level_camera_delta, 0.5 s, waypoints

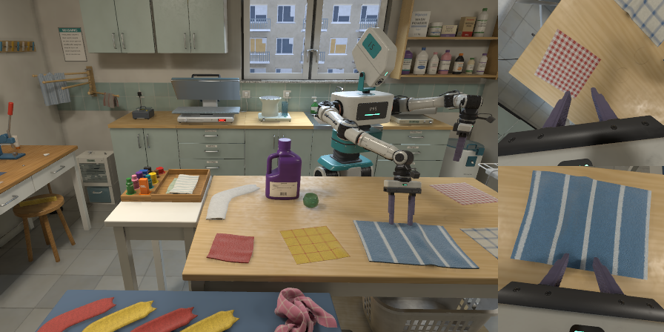R 612 658 1050, -3 93 -36, -100 0 10, 60. L 993 489 1354, 0 100 -1, -63 -1 -77, 51. Base. Camera 681, 0 37 93, 100 0 0

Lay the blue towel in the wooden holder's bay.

R500502500 L500500500 B500500500
